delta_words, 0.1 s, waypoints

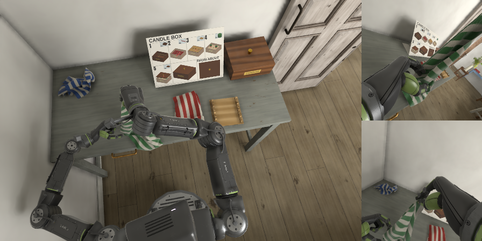R -235 805 406, -40 87 30, -16 -39 91, 0, tips 12 41 125, 24 47 124, 9 54 125, -10 43 56, -22 42 51. L -306 1048 357, 95 31 -7, -8 0 -100, 29, tips 14 -25 124, 24 -69 125, 7 -69 125, -10 -40 66, -21 -39 59. Base. Camera 2052, -2 93 36, 100 2 0

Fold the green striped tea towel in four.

R right 0 tipaway 0t505528488i496489495m496487493r500500500l501499501 L right 14 down 1 near 2 tipaway 0 close 4t501498500i500500500m500501500r500500500l500500499 B500500500
